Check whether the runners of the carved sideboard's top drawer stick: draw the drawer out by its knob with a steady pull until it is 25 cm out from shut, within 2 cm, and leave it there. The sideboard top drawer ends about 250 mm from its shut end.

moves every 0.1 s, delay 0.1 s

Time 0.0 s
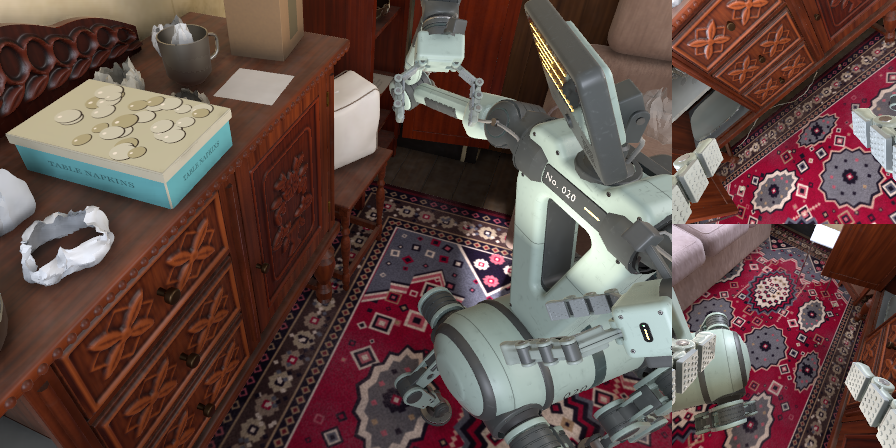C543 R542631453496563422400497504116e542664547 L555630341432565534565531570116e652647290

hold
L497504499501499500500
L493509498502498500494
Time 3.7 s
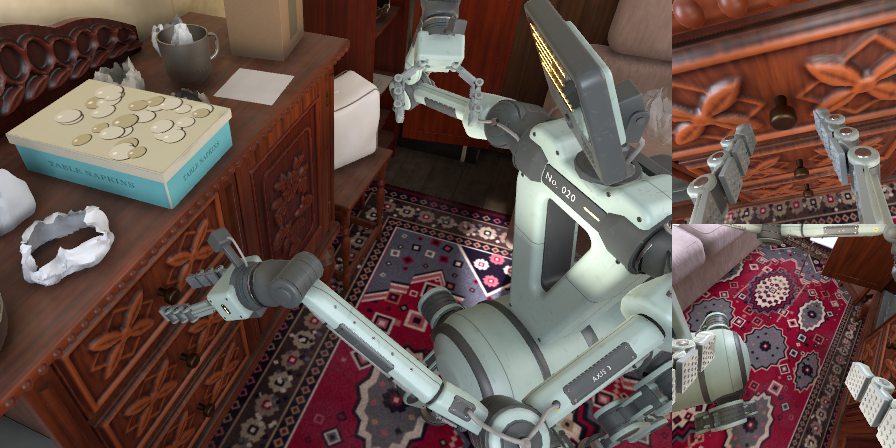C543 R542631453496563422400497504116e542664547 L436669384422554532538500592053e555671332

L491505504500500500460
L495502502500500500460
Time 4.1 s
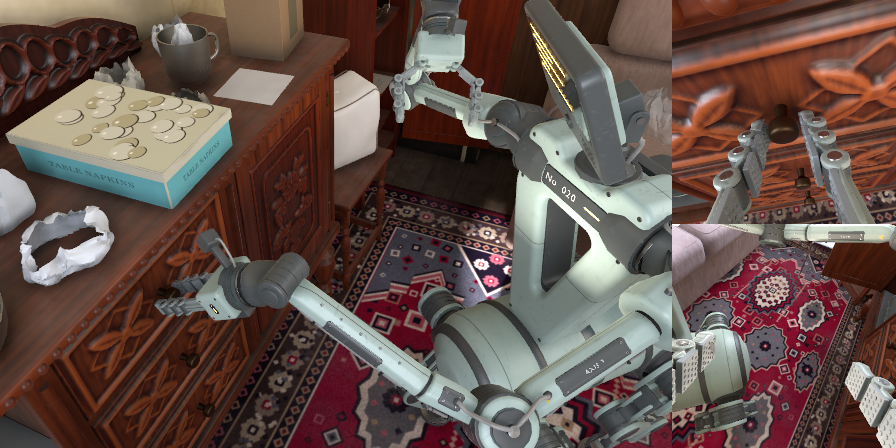C543 R542631453495563422400497504116e542664547 L434670385422554532538500592027e553671334

hold
L499501501500500500500
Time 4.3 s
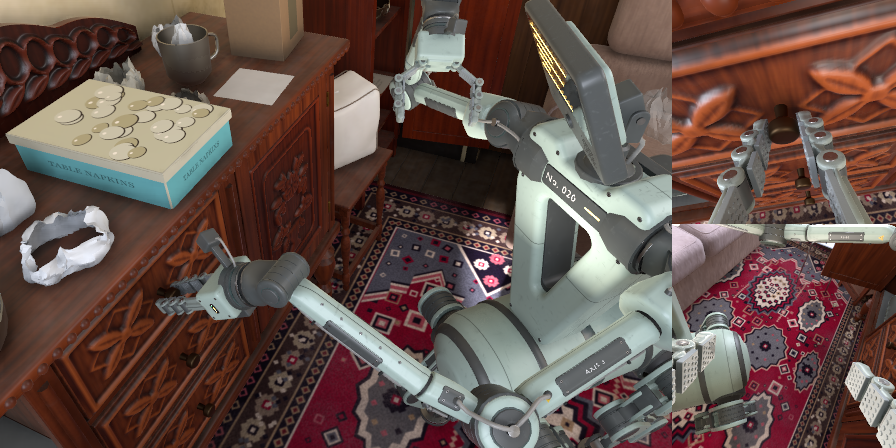C543 R542631453496563422400497504116e542664547 L434670385422554532538500593027e553671334

hold
L500501500
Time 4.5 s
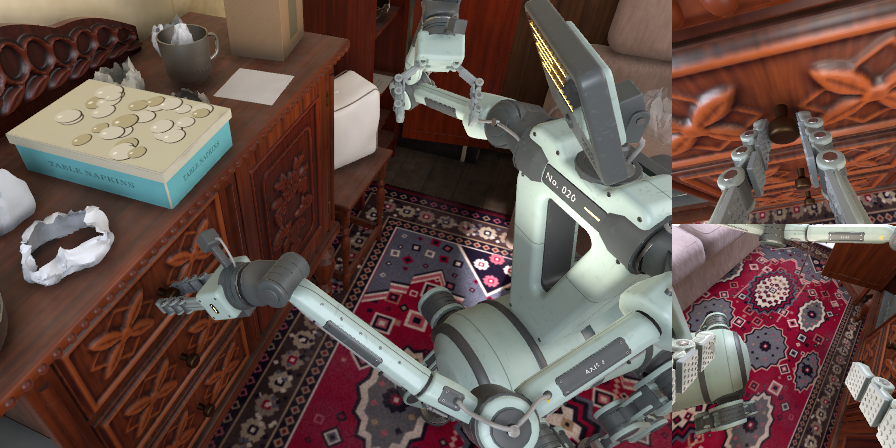C543 R542631453496563422400497504116e542664547 L434670385422554532538500593026e553671334

L503501499
L508501497
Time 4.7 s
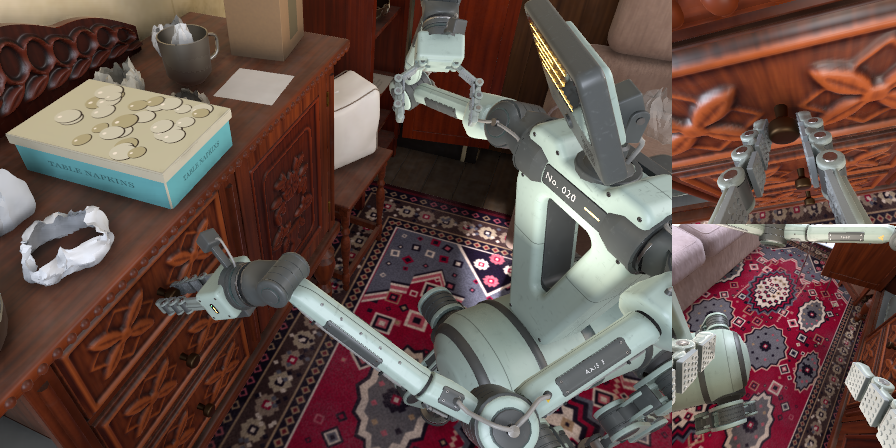C543 R542631453496563422400498504116e542664547 L434670385422554532538500593026e553671334

L518501493
L525501490
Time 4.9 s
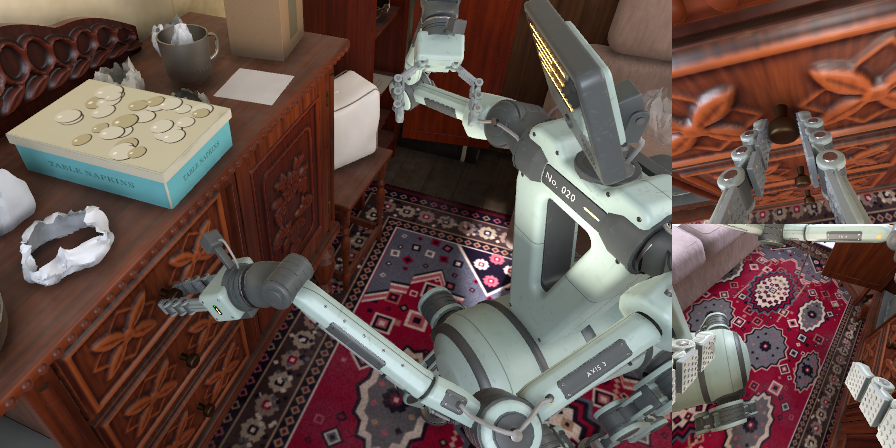C543 R542631453496563422400498504116e542664547 L436670384422553532538500593026e554672333

L528501488
L529501488
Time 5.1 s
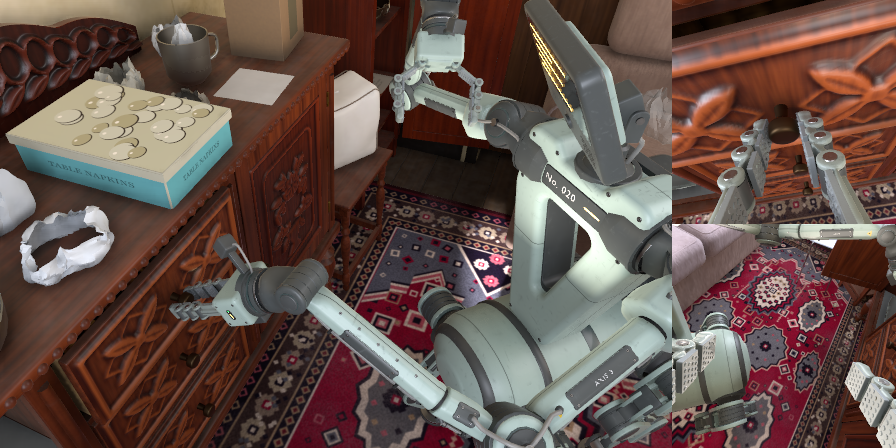C543 R542631453496563422400498504116e542664547 L441670382422553532538500593026e557674329

L530501488
L529501488
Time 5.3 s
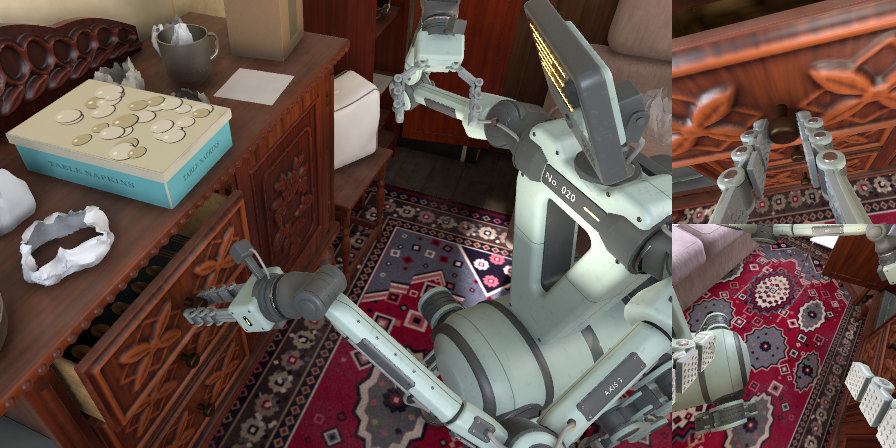C543 R542631453496562422400498504116e542664547 L447670380421553532538500593026e561676325

L529501488
L529501488e519509485
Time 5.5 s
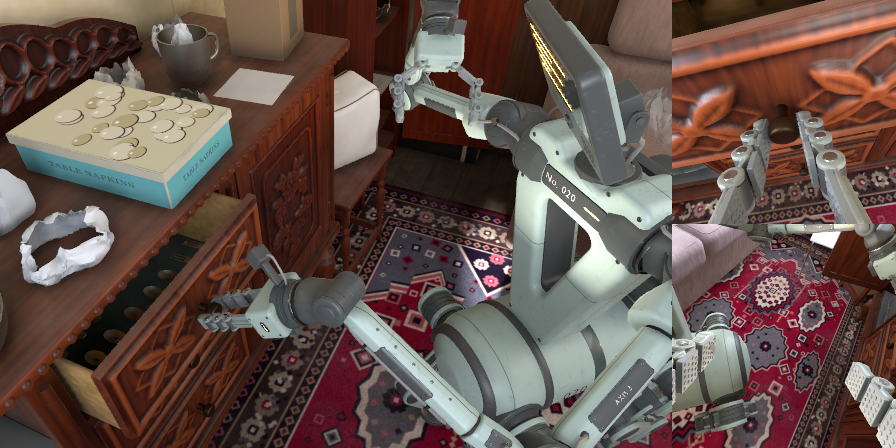C543 R542631453496562422400498504116e542664547 L454670377421553532538500593026e565678321

L529501488
L529501488
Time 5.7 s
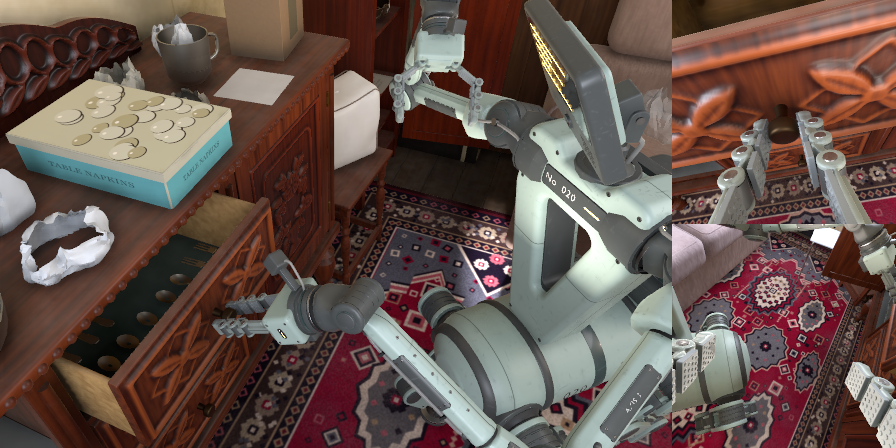C543 R542631453496562422400498504116e542664547 L460670375421553532538500593026e570680317

L529501487
L529501488
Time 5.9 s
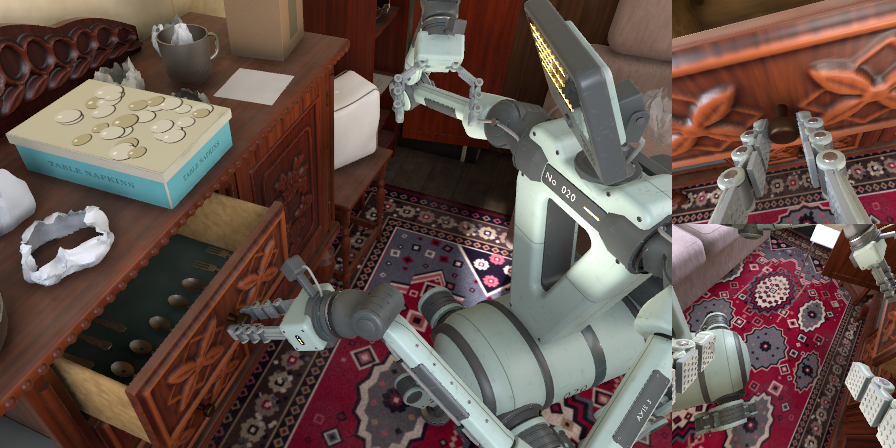C543 R542631453496562422400498504116e542664546 L467670372421553532538500593026e577682312

L529501488
L529501488
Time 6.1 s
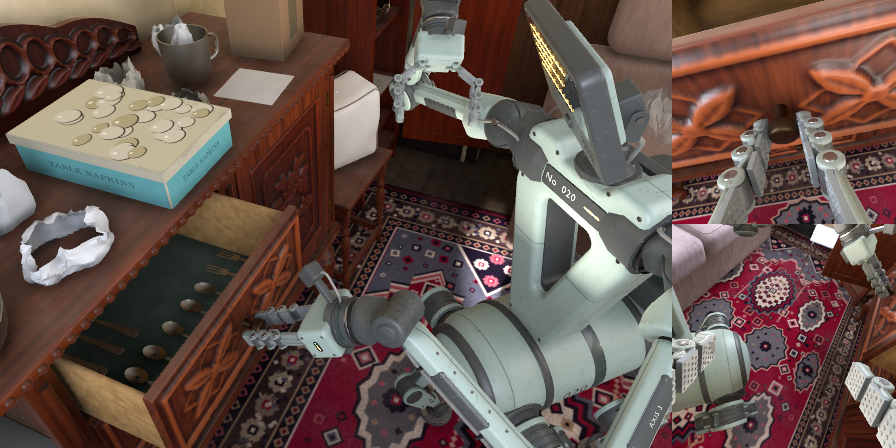C543 R542631453496562422400498504116e542664546 L472670370421553532538500593026e579682310

L529501487
L529501488
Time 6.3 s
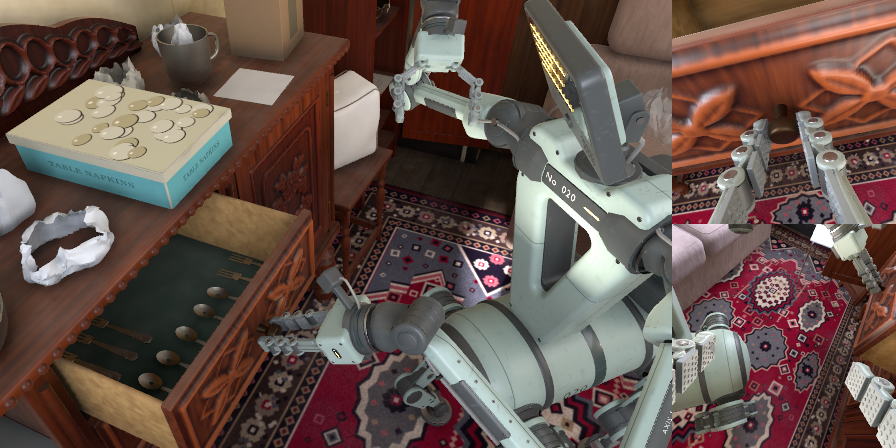C543 R542631453496562422400498504116e542664546 L478670367421553532538500593026e585683307

L528501488
L526501489
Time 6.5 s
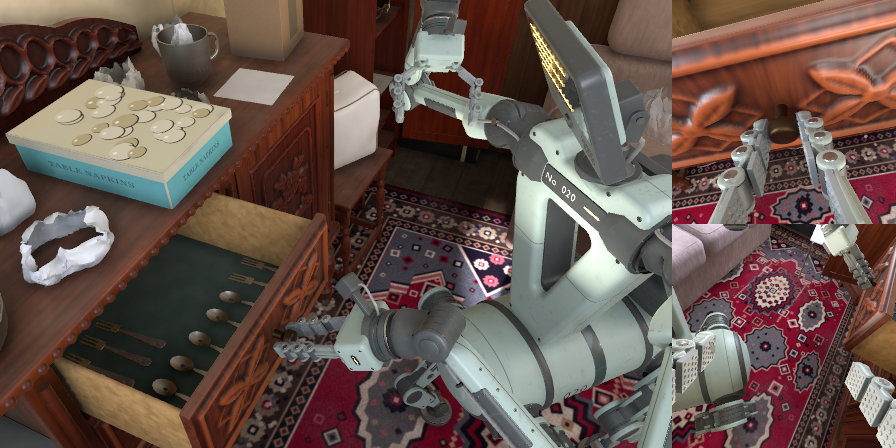C543 R542631453496562422400498504116e542664546 L484670365421553532538500593026e590683304

L520501492
L513501495
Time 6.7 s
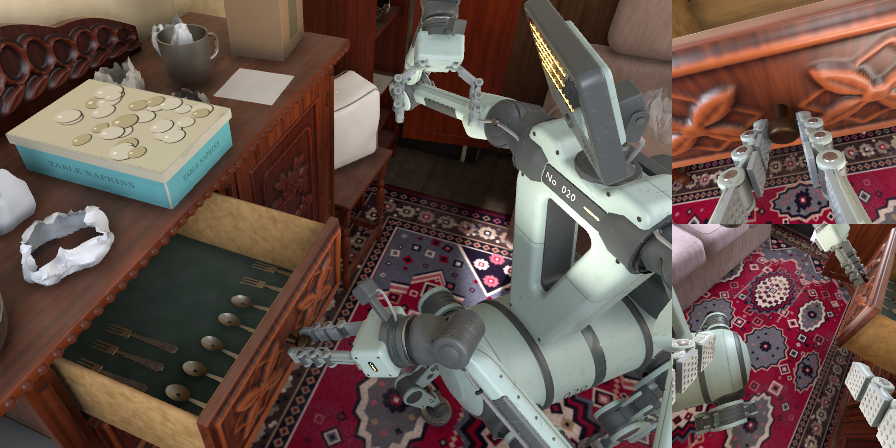C543 R542631453496562422400498504116e542664546 L489670363421553532538500593026e596683302

L507501497
hold
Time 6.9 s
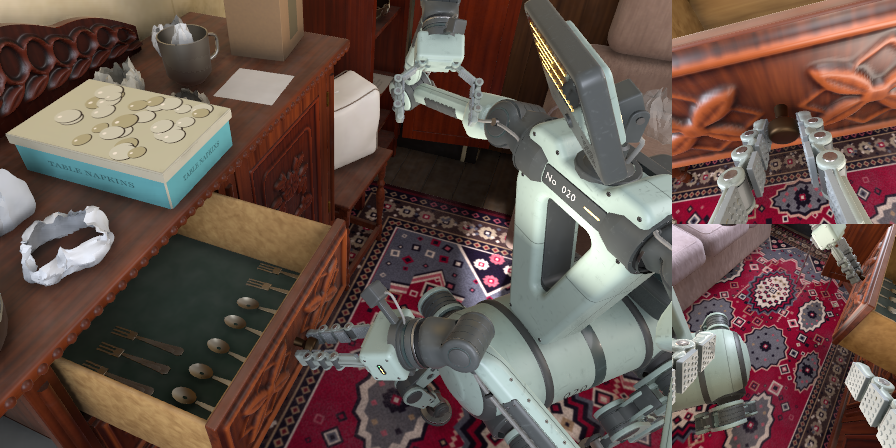C543 R542631453496563422400498504116e542664547 L491670362421553532538500593026e599682300

hold
hold
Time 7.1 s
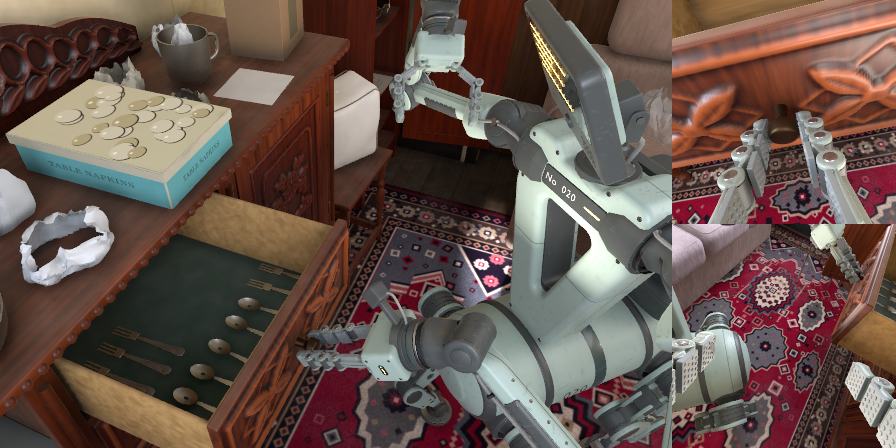C543 R542631453496563422400498504116e542664547 L492670362421553532538500593026e599682300

L502501499499500499535
hold
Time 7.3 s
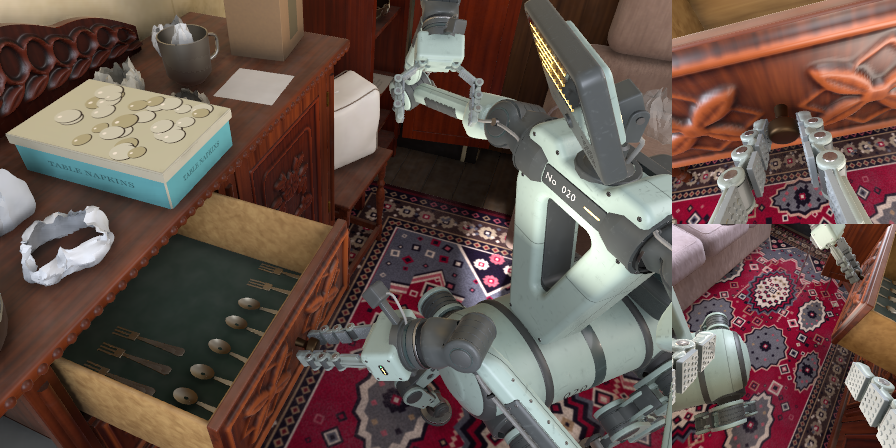C543 R542631453496563422400498504116e542664547 L492670362422553532538500593026e599682300

L502501499
L501500499500500500500
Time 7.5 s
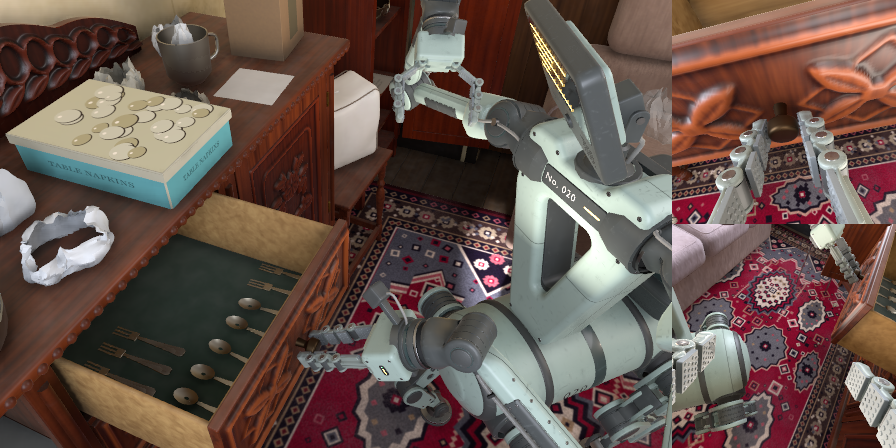C543 R542631453496563422400497504116e542664547 L492671362422554532538500593037e599682300

L501498499
L503497499
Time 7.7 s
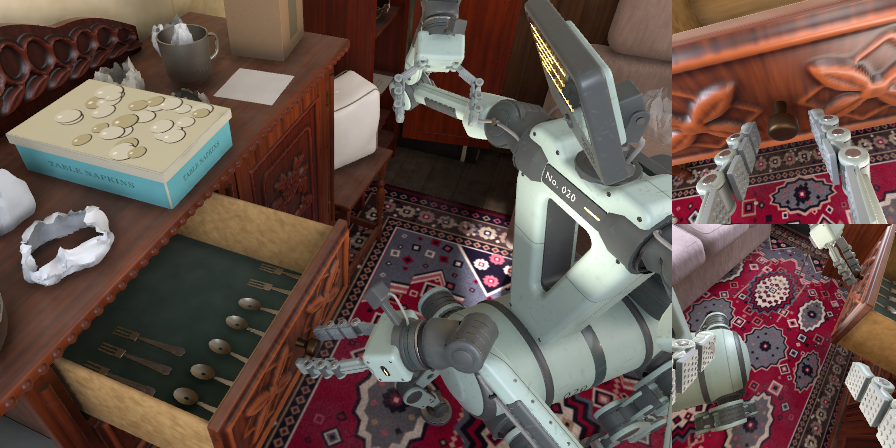C543 R542631453496563422400497504116e542664547 L492671361422554532538500593057e599682300

L507494497
L513491494
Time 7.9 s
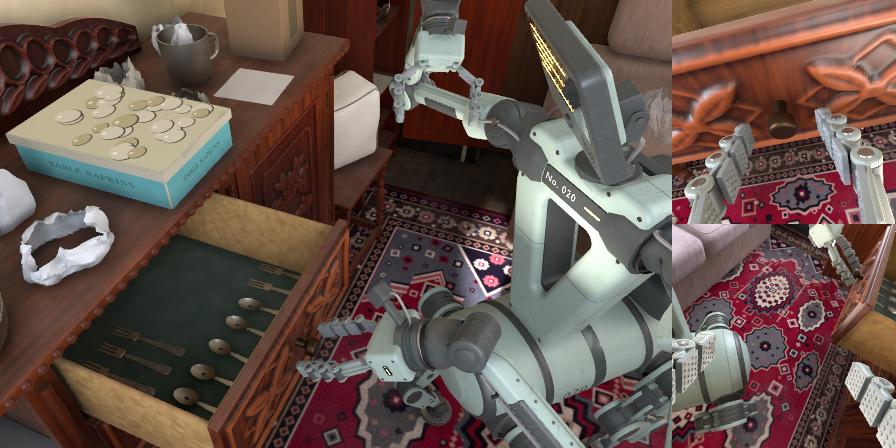C543 R542631453496563422400497504116e542664547 L493670361422554532538500593062e600682299

L522485491
L528480488
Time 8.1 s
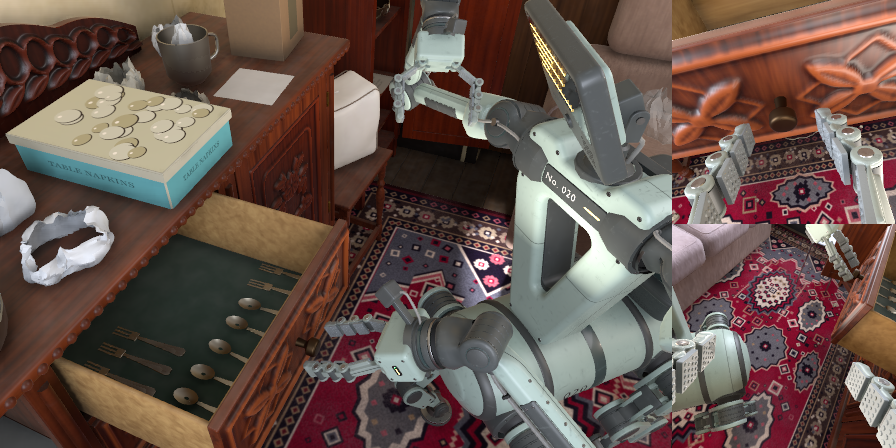C543 R542631453496563422400498504116e542664547 L497667359422554532538500593062e602681298

L529480487
L527482488
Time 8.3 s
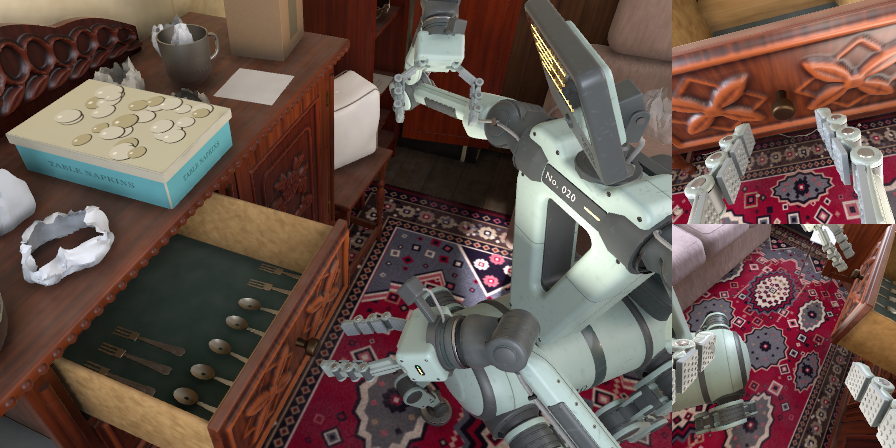C543 R542631453496563422400498504116e542664547 L505662356422554531537500593062e610676294

L520486492
L513491495
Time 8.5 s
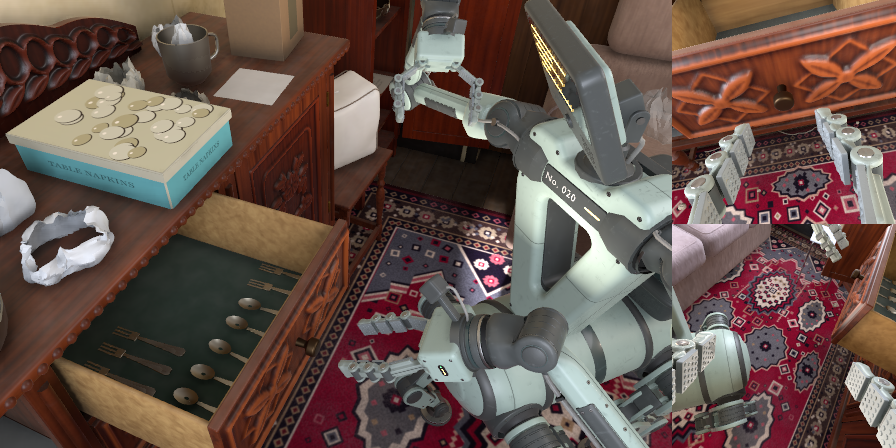C543 R542631453496563422400498504116e542664547 L509659354422554531537500593062e612675293

L506496498
hold
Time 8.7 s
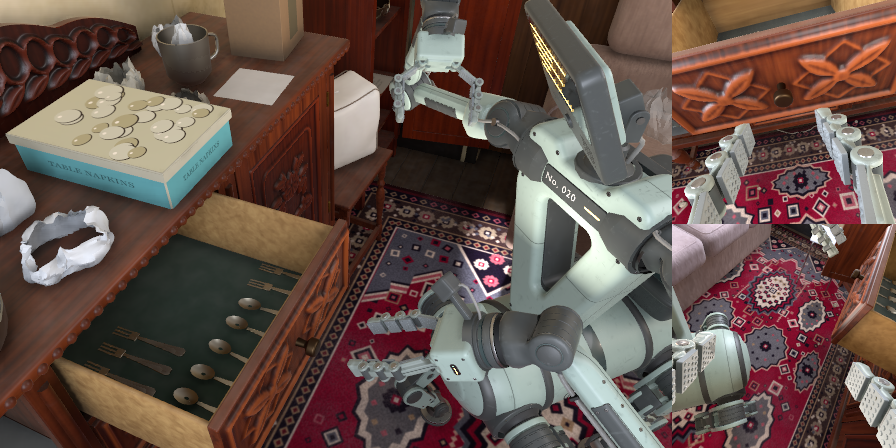C543 R542631453496563422400498504116e542664547 L512657354422554532537500593062e615673292

hold
hold
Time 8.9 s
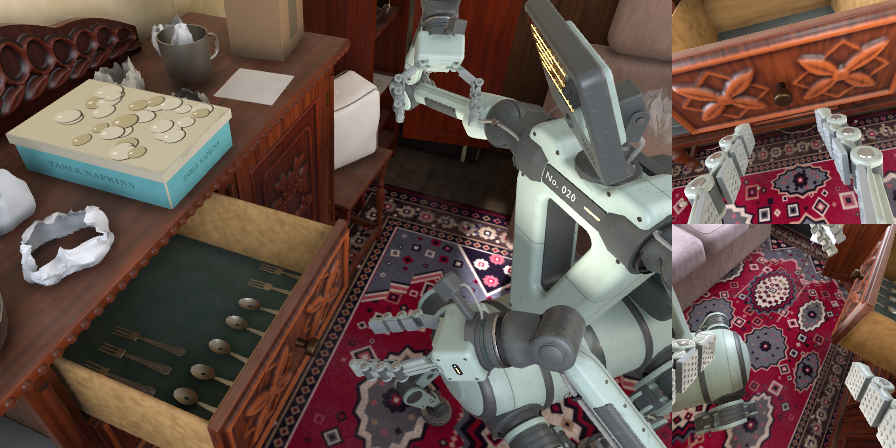C543 R542631453496563422400498504116e542664547 L512657354422554532538500593062e615673292

hold
hold
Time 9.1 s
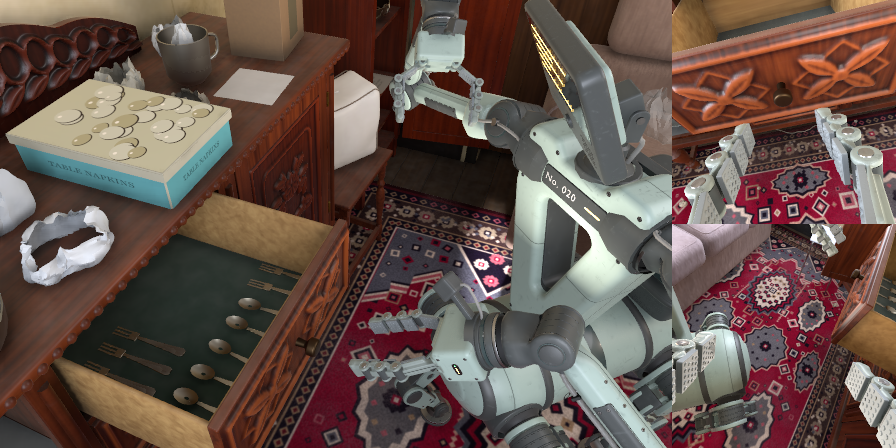C543 R542631453496563422400497504116e542664547 L512657354422554532538500593062e615673292

hold
hold
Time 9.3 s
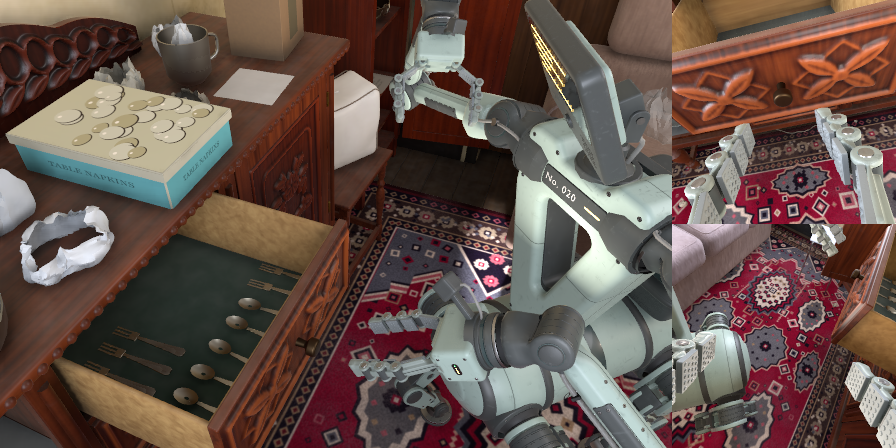C543 R542631453496563422400497504116e542664547 L512657354422554532538500593062e615673292

hold
hold
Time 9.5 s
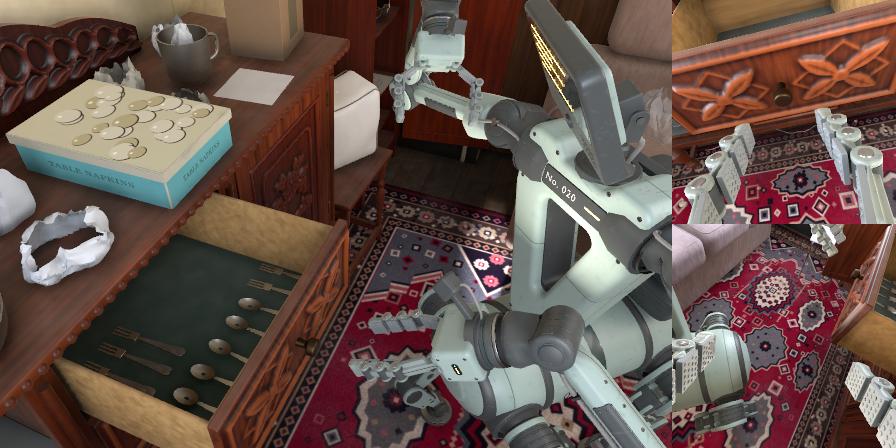C543 R542631453496563422400497504116e542664547 L512657354422554532538500593062e615673292

hold
hold
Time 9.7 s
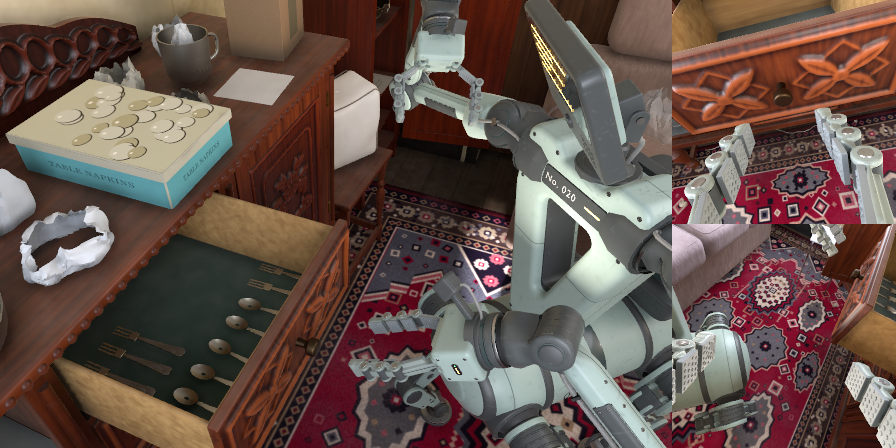C543 R542631453496563422400497504116e542664547 L512657354422554532538500593062e615673292

hold
hold
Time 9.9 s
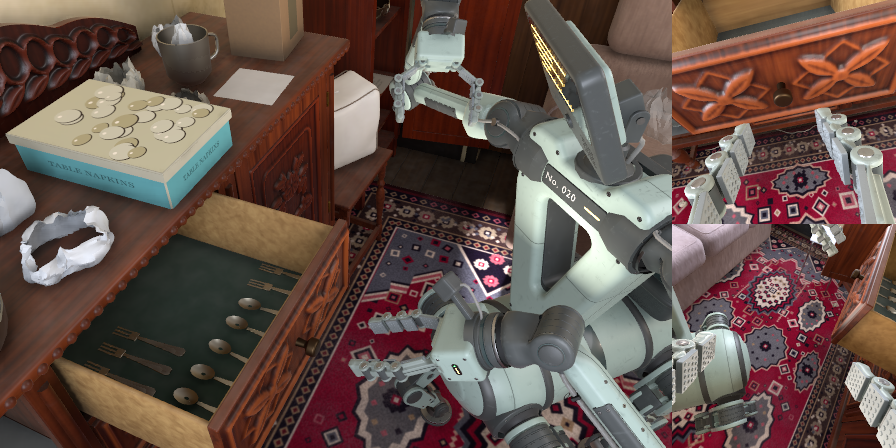C543 R542631453496563422400497504116e542664547 L512657354422554532538500593062e615673292

hold
hold
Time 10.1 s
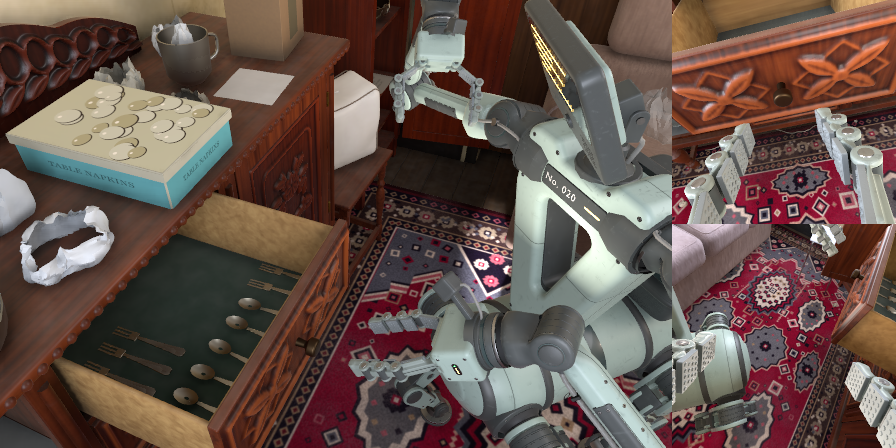C543 R542631453496563422400497504116e542664547 L512657354422554532538500593062e615673292

done
